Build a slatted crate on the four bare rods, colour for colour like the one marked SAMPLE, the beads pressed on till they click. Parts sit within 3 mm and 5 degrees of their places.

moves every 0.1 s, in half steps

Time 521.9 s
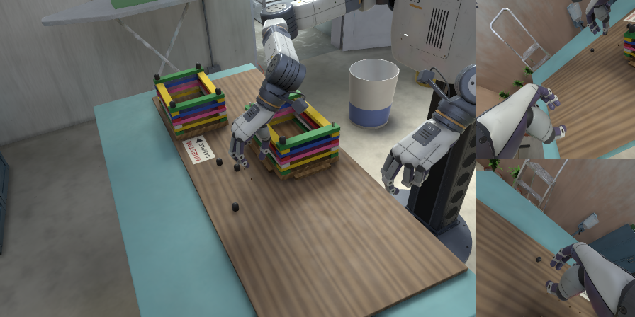C539 R491655441501600501407501462029t515524624i524568625m507569625r491540565l479539559e519608534 L568641399500600500593500537040t515481624i524426625m506426626r490460566l479461559e670594380

R433568446
R442566452
R460560469
R481546485
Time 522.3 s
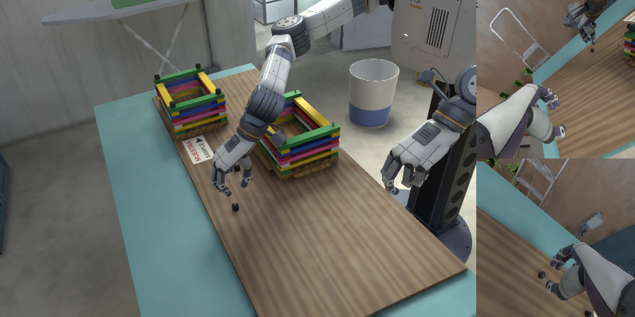C539 R481667432501600501407501462029t515524624i524568625m507569625r491540565l479539559e526613521 L568641399500600500593500537040t515481624i524426625m506426626r490460566l479461559e670594380

R495528497
R498512500r500500501
hold
hold
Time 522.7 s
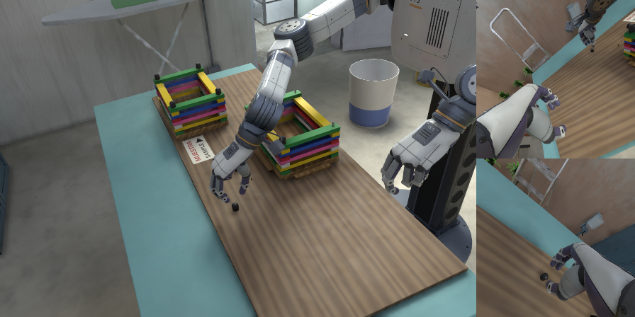C539 R479671431500600500407500462029t515524624i524568625m507569625r491540566l479539559e527615520 L568641399500600500593500537040t515481624i524426625m506426626r490460566l479461559e670594380

hold
R500510500
R500522500
R500536500
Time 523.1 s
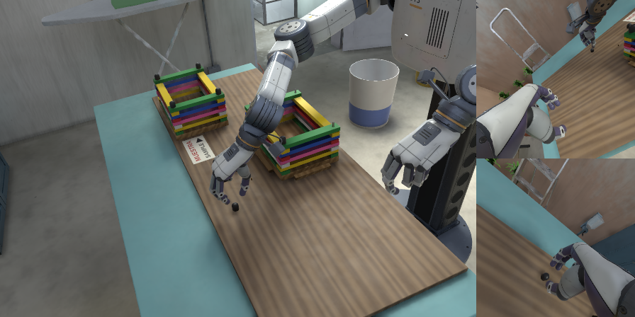C539 R479673431500600500407500462029t515524624i524568625m507569625r491540566l479539559e527616520 L569641399500600500593500537040t515481624i524426625m506426626r490460566l479461559e670594380

R500540500
R500536500e508510494
R500528500t500505500i500496500m500495500
R500518500
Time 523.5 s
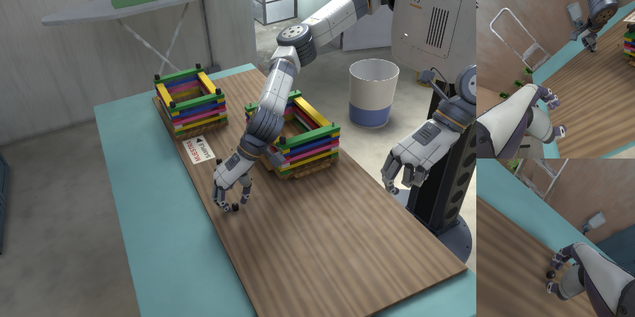C539 R479680431500600500407500462027t515525624i524568625m507568625r491540566l479539559e529618518 L568641399500600500593500537040t515481624i524426625m506426626r490460566l479461559e670594380

R500510500i500495500m500495500
Rt500504500i500495500m500495500
Rt500503500
Rt500504500
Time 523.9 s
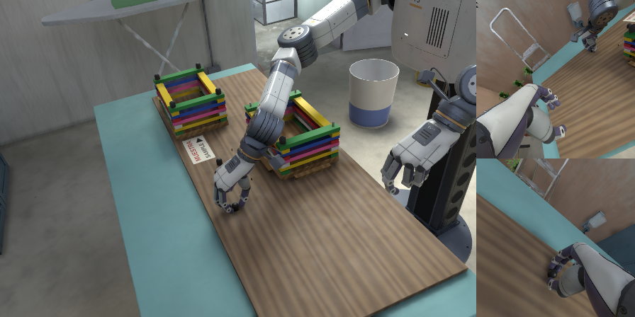C539 R479681431500600500407500462015t515531624i524562625m507561625r491540566l479539559e530619518 L568641399500600500593500537040t515481624i524426625m506426626r490460566l479461559e670594380

Rt500506498i499497499m499496498r499500499
Rt501514496i498493498m499493497r500500497l500500498
R500498500t501517494i498491497m499491496
R500488500t501514495r500500497l501500497
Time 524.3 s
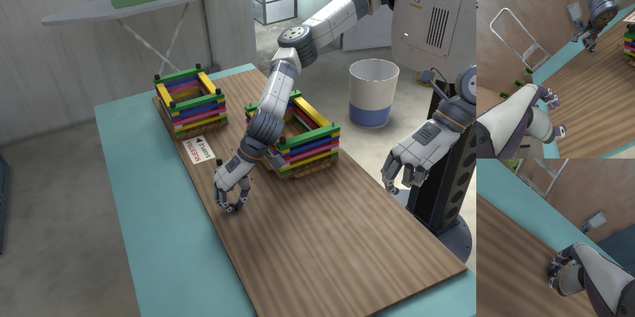C539 R479681431500600500407500462009t515535623i523560625m506559624r490540564l479539558e530619518 L568641399500600500593500537040t515481624i524426625m506426626r490460566l479461559e670594380

R501472502t501512496m500494498r500500497
R514450510t501510497i499493498r500500497l501501498
R529432518t501509497i499494498m500495498r500500497l500500498
R552422532t501508498i499495499m500496499r500500497l500500498e461468558
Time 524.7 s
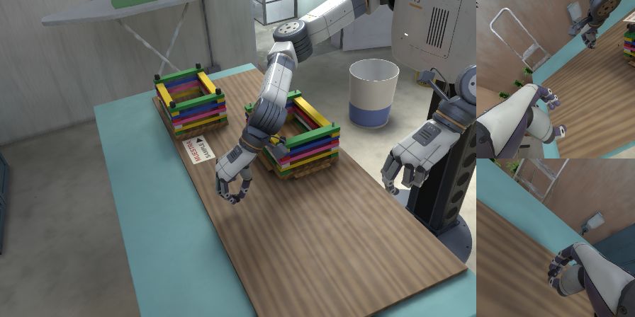C539 R482673432500600500407500462009t515535623i524559625m506558625r490540561l479540555e526615523 L568641399500600500593500537040t515481624i524426625m506426626r490460566l479461559e671594380

R570422542t501506498i499496499m500497499l500500498e461466566
R582424552t501504499i499497499m500498499r500501497l500501498
R584424550t500503499i500498499m500499499
R582424550t500502500r499502499l500501499
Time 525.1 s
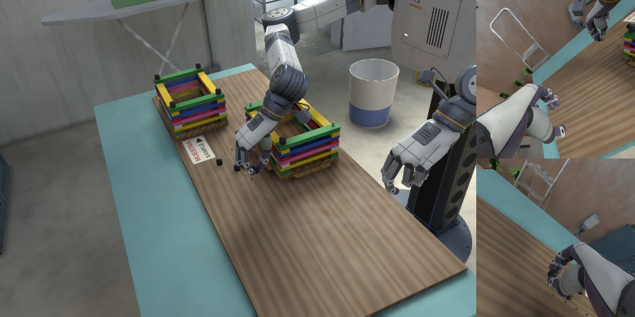C539 R496657441499600499407499463010t515534624i524559625m506559625r491540558l479540553e519609535 L568641399500600500593500537040t515481624i524426625m506426626r490460566l479461559e671594380

R584424550t500501500i500499500r499502501l500500501e482464537
R582424550t500503500i499498500
R586430553t501504499
R591450556m501499500
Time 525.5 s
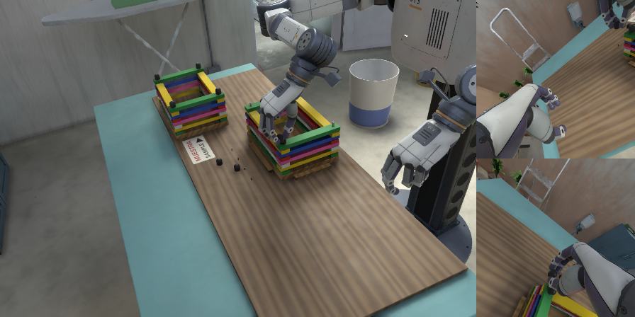C539 R513643451499600499407499462011t515533624i523559625m506559625r490542559l478541553e516603542 L569641399500600500593500537040t515481624i524426625m506426626r490460566l479461559e671594380

R596476559t500502499r500500501
R604498561i500498499r500499502l501500501e496496516
R604508561t500501500m500499500l501499502e495472511
R602512561t500501500i500499499r500499503e498444500
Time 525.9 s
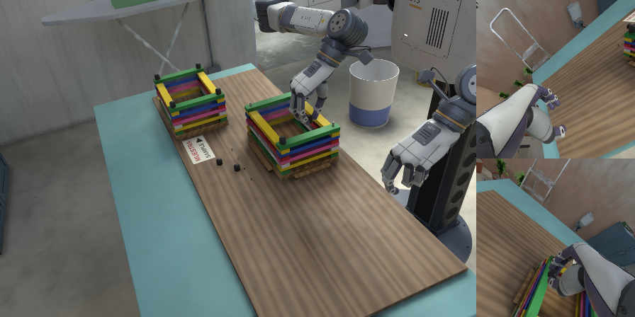C539 R533640463499600499407499462011t515533624i524559625m507559625r490541560l479540555e515601546 L568641399500600500593500537040t515481624i524426625m506426626r490460566l479461559e670594380

R595516557i500499500l500499502e500436494
R570522540e503442488
R541526525t501501500r500500501l500500501e505460487
R518522511i500499500r500500501e501484494
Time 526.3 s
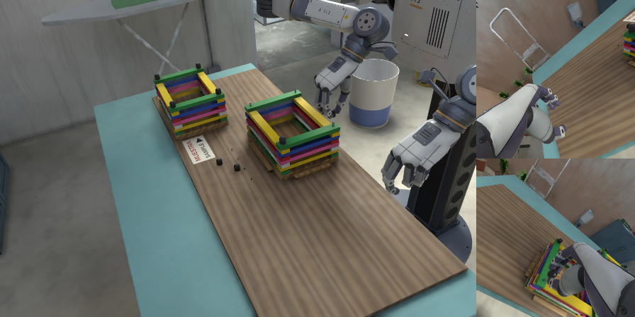C539 R547644472499600500407499462012t515532624i524559625m507559625r490541562l478539556e515591544 L569641399500600500593500537040t515481624i524426625m506426626r490460566l479461559e670594380

Rl501500501e500490498
Rt500501500r500500501
Ri499500500r500500501
Rl500500501
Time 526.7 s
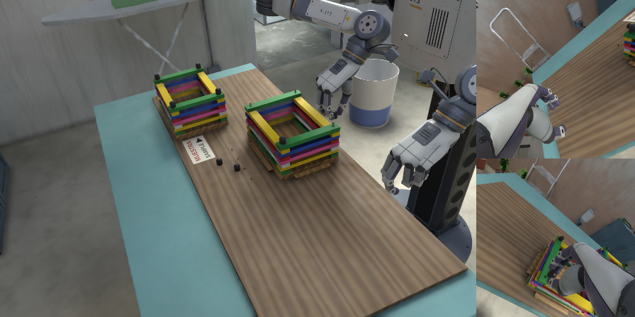C539 R548645473500600500407500462012t515532625i524559626m507559625r490541563l479539557e515589544 L569641399500600500593500537040t515481624i524426625m506426626r490460566l479461559e670594380

R500506500r500500501
R500516502
R500524502
R498522500
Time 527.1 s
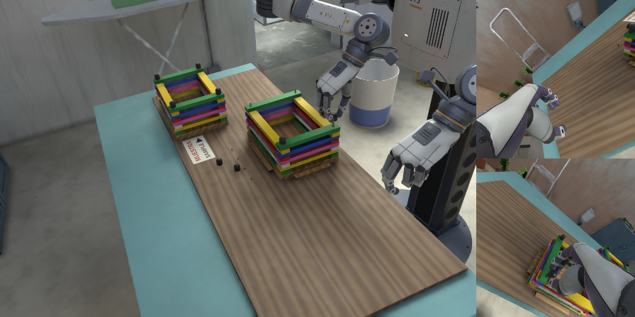C539 R548647473500600500407500462012t515532625i523560626m506559625r490541564l479539558e515591544 L568641399500600500593500537040t515481624i524426625m506426626r490460566l479461559e670594380

R498518500
R500516500
R500514500t500501500
R500510500t500501500
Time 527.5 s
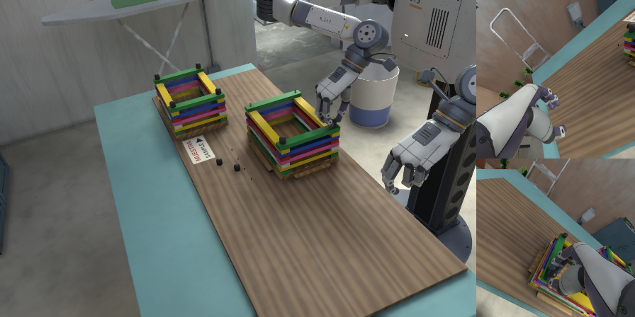C539 R547651473500600500407500462012t515532625i523560626m507559625r490541564l479539558e515593544 L569641399500600500593500537040t515481624i524426625m506426626r490460566l479461559e670594380

R500498500t500498500i500502500m500502500
R502486499t500495500i500505500m500505500
R493476496i500505500m500505500
R476476490t500497500i500504500m500505500
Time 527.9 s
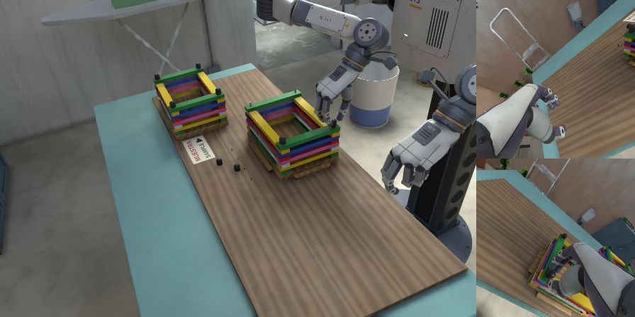C539 R547649472500600500407500462020t515528625i523564626m507563625r490541564l479539558e515592544 L569641399500600500593500537040t515481624i524426625m506426626r490460566l479461559e670594380

R468482488r500500501l500500501
R479496493t500501500
R494510499
R500522500r500499501
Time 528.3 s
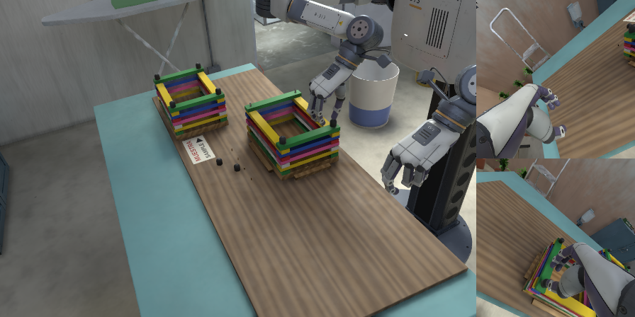C539 R543647471500600500407500462023t515527625i523566626m507566625r490541565l478539559e515591546 L568641399500600500593500537040t515481624i524426625m506426626r490460566l479461559e670594380

R500526500
R498530500t501502499
R496530499
Rt503503500
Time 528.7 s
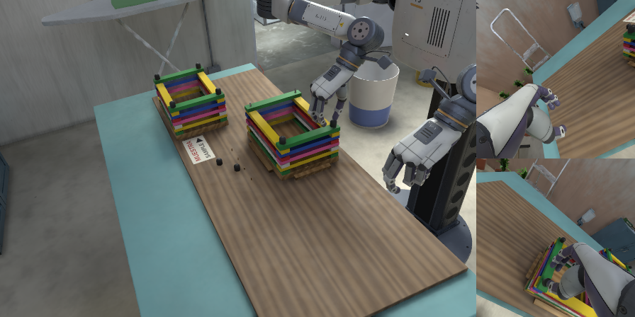C539 R544648471501600499407500462024t513526624i523566626m507566625r490540566l478539559e515592545 L569641399500600500593500537040t515481624i524426625m506426626r490460566l479461559e670594380

R496528501t503504500
Rt504504501
Rt504504501
Rt505505501
R494518500
R494500500e500488500
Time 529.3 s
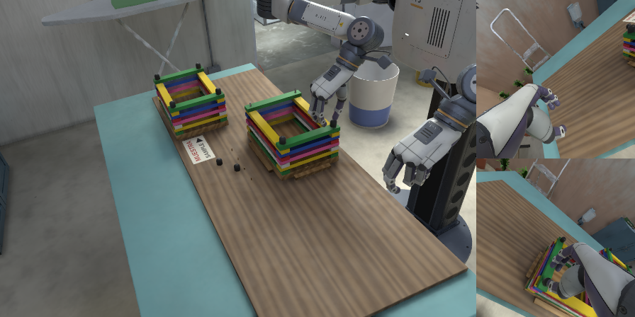C539 R544648471501600500407501462023t514527625i523566626m507566625r490540566l478539559e515592546 L569641399500600500593500537040t515481624i524426625m506426626r490460566l479461559e670594380

R503492503t505505500
R523496508
R532506512
R520518509t498498500
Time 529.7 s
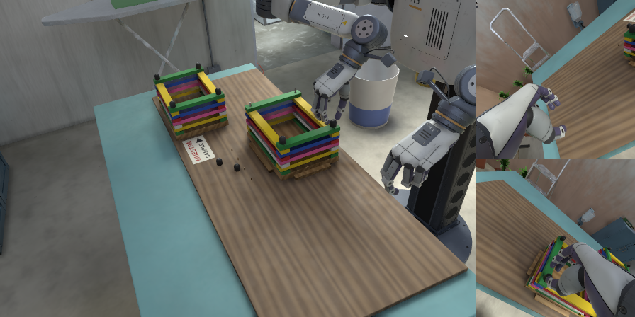C539 R547648472500600500407500462019t518532625i523566626m507566625r490540566l478539559e515591544 L568641399500600500593500537040t515481624i524426625m506426626r490460566l479461559e670594380

R505526503t497497500
R500526500
R500518498t498504500i500494500m500495500
hold
